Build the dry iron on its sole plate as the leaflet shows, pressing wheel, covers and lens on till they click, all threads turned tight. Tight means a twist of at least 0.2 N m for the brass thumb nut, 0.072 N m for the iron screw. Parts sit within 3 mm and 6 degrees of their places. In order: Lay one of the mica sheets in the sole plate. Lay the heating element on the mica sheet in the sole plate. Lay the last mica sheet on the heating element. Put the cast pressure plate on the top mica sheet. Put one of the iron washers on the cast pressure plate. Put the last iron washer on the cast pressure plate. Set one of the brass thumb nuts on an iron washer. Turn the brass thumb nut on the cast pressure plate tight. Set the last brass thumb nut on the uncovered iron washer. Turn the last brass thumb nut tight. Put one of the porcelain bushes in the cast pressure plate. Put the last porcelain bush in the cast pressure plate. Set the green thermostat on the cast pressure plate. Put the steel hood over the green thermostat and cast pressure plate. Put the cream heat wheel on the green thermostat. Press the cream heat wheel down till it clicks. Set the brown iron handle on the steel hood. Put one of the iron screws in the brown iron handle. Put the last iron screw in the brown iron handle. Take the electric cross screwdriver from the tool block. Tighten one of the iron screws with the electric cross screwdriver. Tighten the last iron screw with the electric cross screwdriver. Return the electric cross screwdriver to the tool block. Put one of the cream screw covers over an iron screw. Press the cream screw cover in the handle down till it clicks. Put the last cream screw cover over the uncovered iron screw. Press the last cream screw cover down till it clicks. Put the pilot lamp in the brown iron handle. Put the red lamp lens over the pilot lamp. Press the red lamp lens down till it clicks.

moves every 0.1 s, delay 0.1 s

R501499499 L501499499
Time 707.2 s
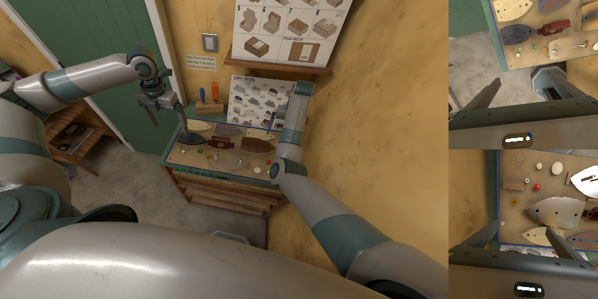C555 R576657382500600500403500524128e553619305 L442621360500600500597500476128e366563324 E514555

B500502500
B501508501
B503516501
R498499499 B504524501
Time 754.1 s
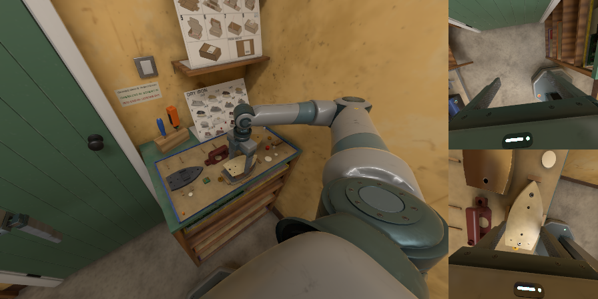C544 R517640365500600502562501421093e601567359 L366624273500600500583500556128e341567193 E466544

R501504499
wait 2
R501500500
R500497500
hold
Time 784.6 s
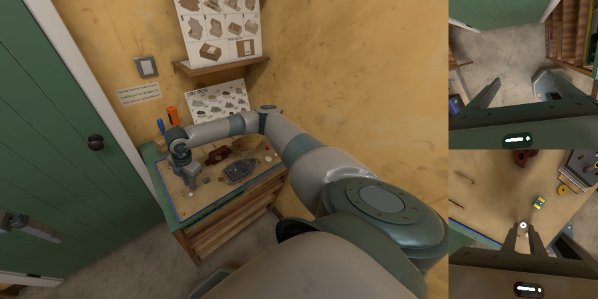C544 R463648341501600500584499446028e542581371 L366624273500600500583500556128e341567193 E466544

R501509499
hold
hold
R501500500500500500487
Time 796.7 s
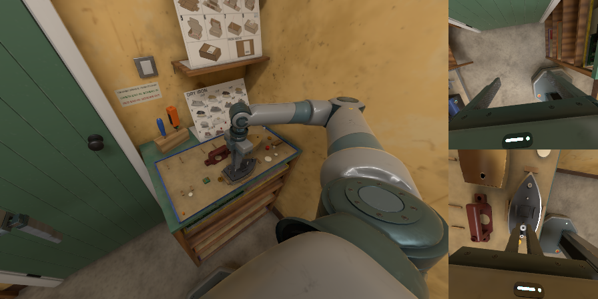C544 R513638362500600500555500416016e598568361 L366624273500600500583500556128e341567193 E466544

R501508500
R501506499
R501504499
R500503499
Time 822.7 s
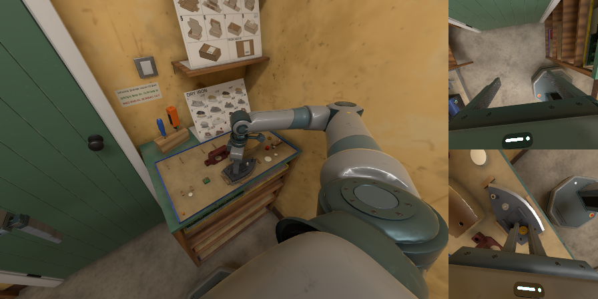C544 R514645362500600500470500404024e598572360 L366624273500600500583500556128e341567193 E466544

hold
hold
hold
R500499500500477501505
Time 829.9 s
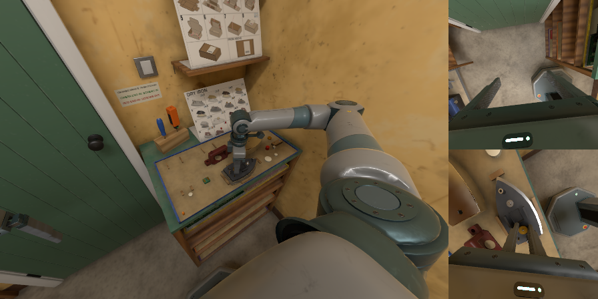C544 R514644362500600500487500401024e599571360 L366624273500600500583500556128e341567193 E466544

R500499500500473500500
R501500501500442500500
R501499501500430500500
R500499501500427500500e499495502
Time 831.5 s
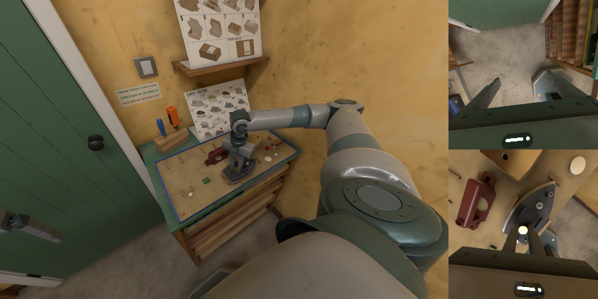C544 R514645363500600500580500439024e598570360 L366624273500600500583500556128e341567193 E466544

R501499497500572500500
R501499497500572500500
R500499497500572500500
R500499497500562500500
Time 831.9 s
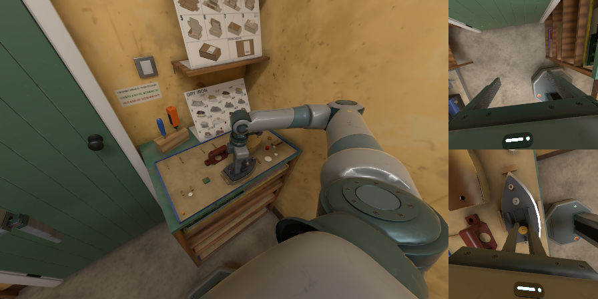C544 R514645362500600500509500400024e599571360 L366624273500600500583500556128e341567193 E466544

R500499498500540500500
hold
R500499499500506500500
hold
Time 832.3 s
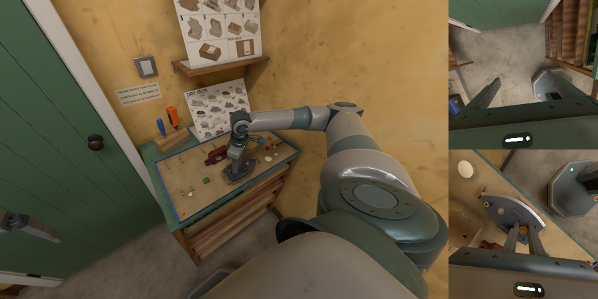C544 R514645361500600500456500410024e599572359 L366624273500600500583500556128e341567193 E466544

hold
R500499500500477500505
R500499501500454500504
R501499501500436500500e498493502
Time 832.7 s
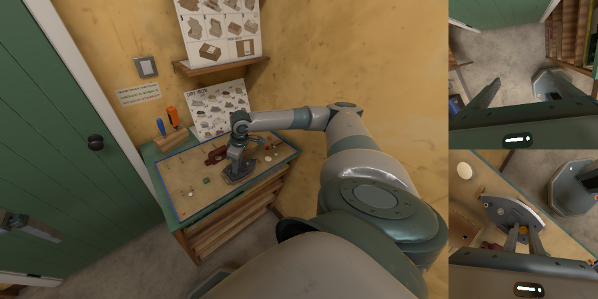C544 R514645362500600500459500409029e599572360 L366624273500600500583500556128e341567193 E466544

R501499501500430500500
R501499501500429500500
R500499502500428500500
R499499501500428500500
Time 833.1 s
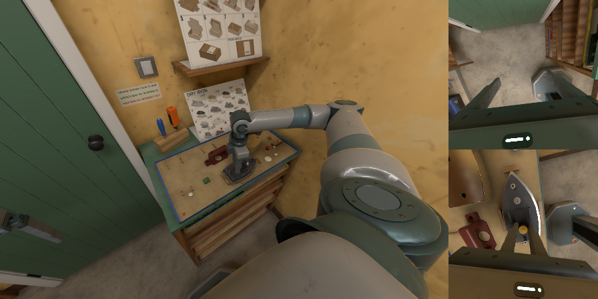C544 R514645362500600500533500406028e598570360 L366624273500600500583500556128e341567193 E466544

R498499501500426501500
R498499500500425501500
R498499500500426501497e497497502
R499499500501459500500
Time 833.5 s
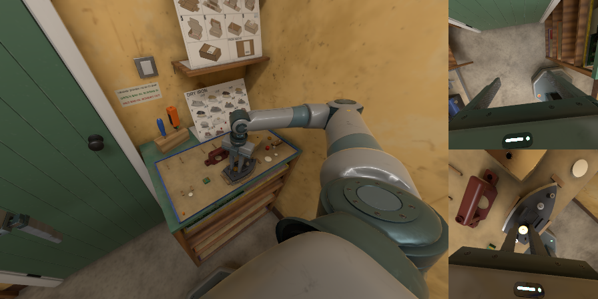C544 R513645363500600500592500462028e598570360 L366624273500600500583500556128e341567193 E466544

R501499499501505500496
R502499499500545500497
R502499498500566500500e502503499
R502499498500573500500
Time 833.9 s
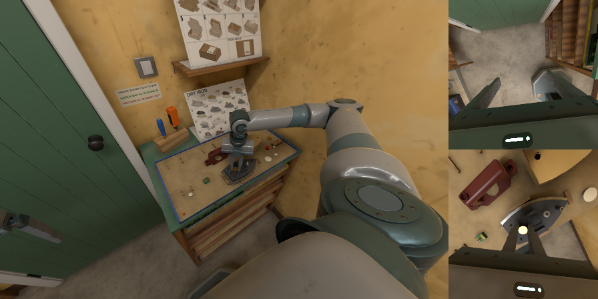C544 R513645363500600500597500478024e598570360 L366624273500600500583500556128e341567193 E466544

R502499498500574500497
R502499497500574500496
R501499497500574500508e500502500
R501499497500574500500
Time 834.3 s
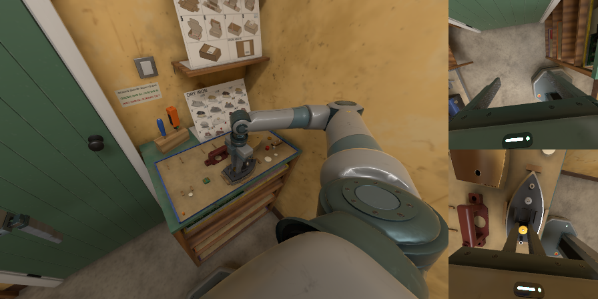C544 R514645362500600500549500413023e599571360 L366624273500600500583500556128e341567193 E466544

R500499497500574500500
R500499497500560500510
R500499499500518500505
R501500500500474500500
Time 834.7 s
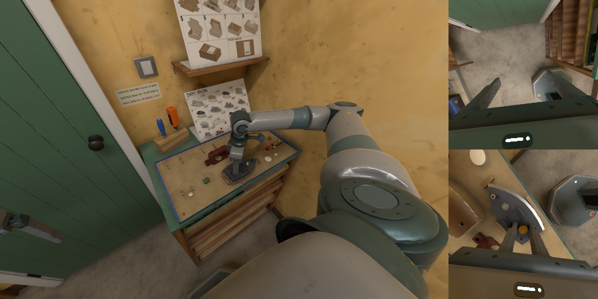C544 R514645362500600500469500405033e599572360 L366624273500600500583500556128e341567193 E466544

R501499501500442500500e498495502
R500499501500430500500
R500499501500427500500
R499499502500426500500
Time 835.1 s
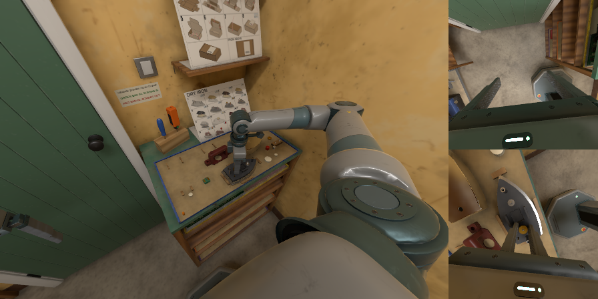C544 R514645362500600500512500401028e599571360 L366624273500600500583500556128e341567193 E466544

R499499501500426500500
R499499501500426500500
R498499500500426501500e498496502
R498499500500427501497
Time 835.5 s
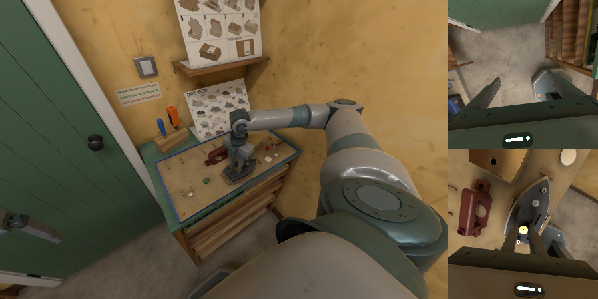C544 R513645363500600500583499444028e598570360 L366624273500600500583500556128e341567193 E466544

R499499500501460501500
R501499499501506500497
R502499499500547500500
R502499498500567500500e500501500
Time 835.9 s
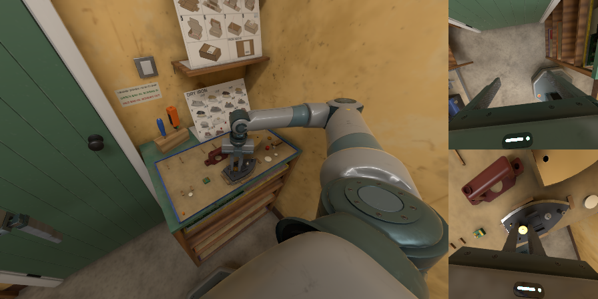C544 R513645363500600500600500492023e598569360 L366624273500600500583500556128e341567193 E466544

R502499498500573500497
R502499497500573500500
R501499497500572500500
R501499497500572500500
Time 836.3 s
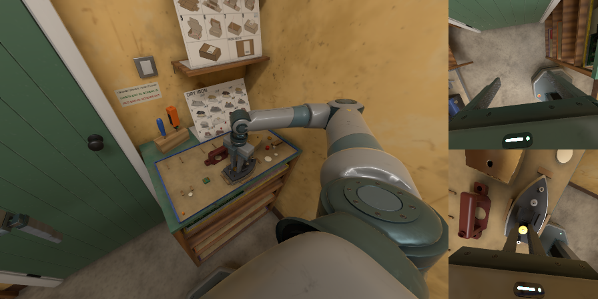C544 R514644363500600500565500424023e598570360 L366624273500600500583500556128e341567193 E466544

R500499497500572500500
R500499497500572500500e499504500
R500499497500562500500
R500499498500540500500
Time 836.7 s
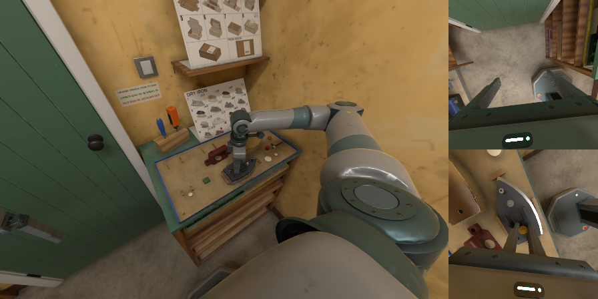C544 R514645362500600500489500401023e599572360 L366624273500600500583500556128e341567193 E466544

hold
R500499499
hold
hold
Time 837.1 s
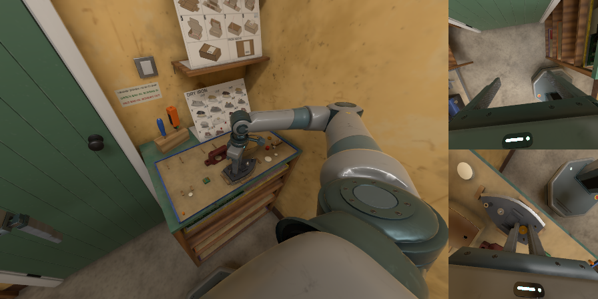C544 R514645361500600500455500411023e599572360 L366624273500600500583500556128e341567193 E466544

R500499500500477500505
R500499501500454500500
R500499501500436500500
R501499501500431500500e498494502
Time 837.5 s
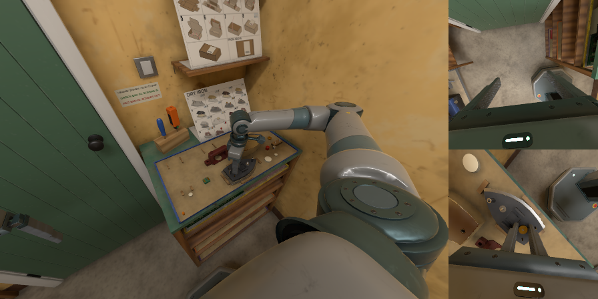C544 R514645362500600500474500403028e598572360 L366624273500600500583500556128e341567193 E466544

R501500501500429500500
R500499502500429500500
R499499501500427500500
R498499501500426501500
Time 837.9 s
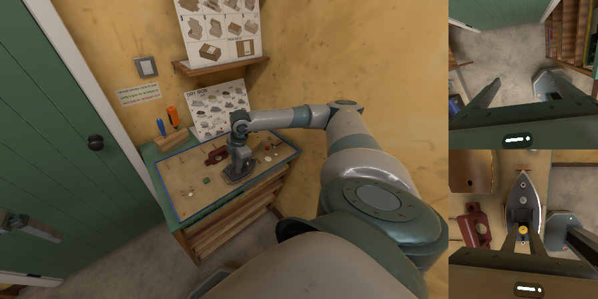C544 R514645362500600500552500414028e598570360 L366624273500600500583500556128e341567193 E466544

R498499500500425501500
R498499500500426501497e497496502
R499499500501459500496
R501499500501505500500
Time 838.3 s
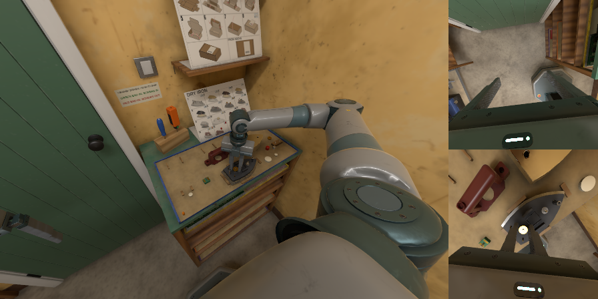C544 R513645363500600499598500482025e598570360 L366624273500600500583500556128e341567193 E466544

R502499500501546500497
R502499499500566500500
R502499498500572500500e500502500
R502499498500574500500
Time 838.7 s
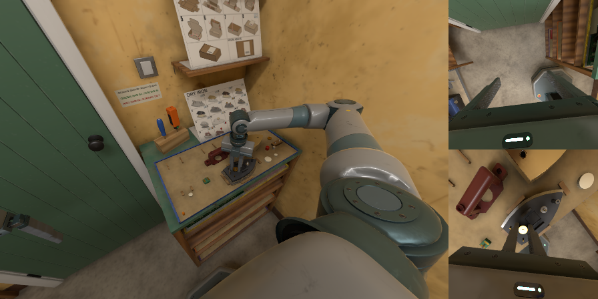C544 R513645363500600500591500459024e598570360 L366624273500600500583500556128e341567193 E466544

R502499497500574500500
R501499497500574500500
R501499497500574500500
R500499497500575500500
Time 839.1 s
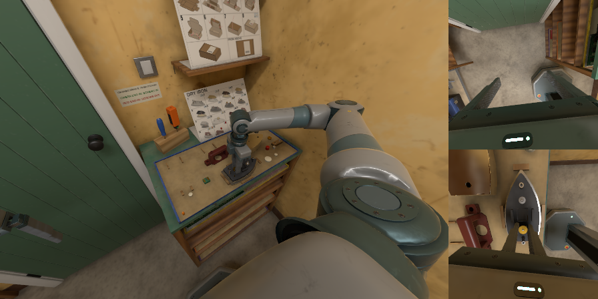C544 R514644362500600500529500404024e599571360 L366624273500600500583500556128e341567193 E466544

R500499497500561500504e499503500
R500499499500518500500
R501499500500473500500
R501499501500442500500
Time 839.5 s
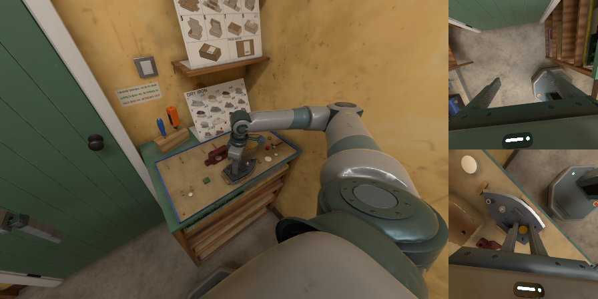C544 R514645362500600500463500407028e599572359 L366624273500600500583500556128e341567193 E466544

R501499501500430500500e498495502
R500500501500427500500
R500500501500426500500
R499499501500426500500
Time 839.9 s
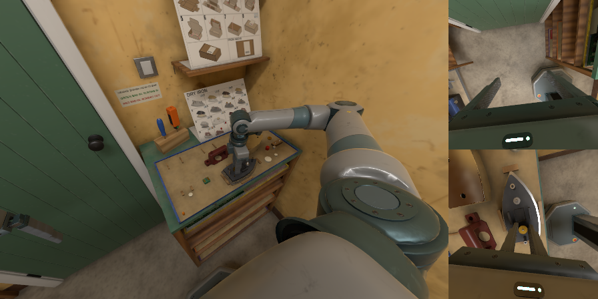C544 R514645362500600500533500406028e598571360 L366624273500600500583500556128e341567193 E466544

R499499501500426500500
R498499501500426501500e495494503
R498499500500427501497
R499499500501460501496
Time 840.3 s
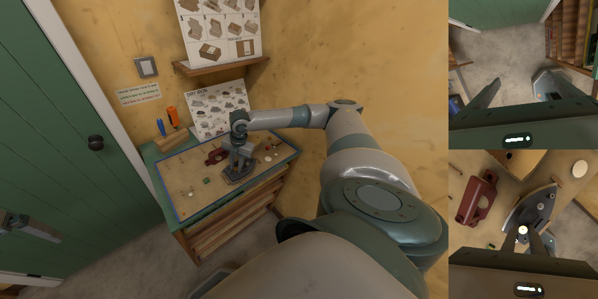C544 R513645363500600500593499462028e598570360 L366624273500600500583500556128e341567193 E466544

R501499499501506500500
R502499499501546500497
R502499498500567500500
R502499498500573500500
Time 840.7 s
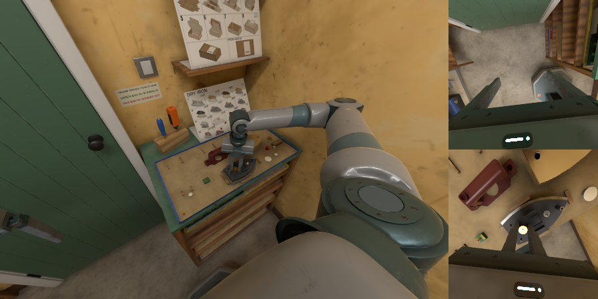C544 R513645363500600500597500477024e598569360 L366624273500600500583500556128e341567193 E466544

R502499498500573500500
R501499497500573500500e500502500
R501499497500572500500
R501499497500572500500
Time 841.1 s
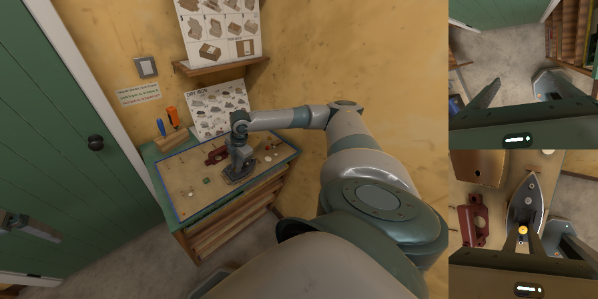C544 R514645362500600500548500413024e598571360 L366624273500600500583500556128e341567193 E466544

R500499497500572500500
R500499497500562500500
R500499498500540500500
hold
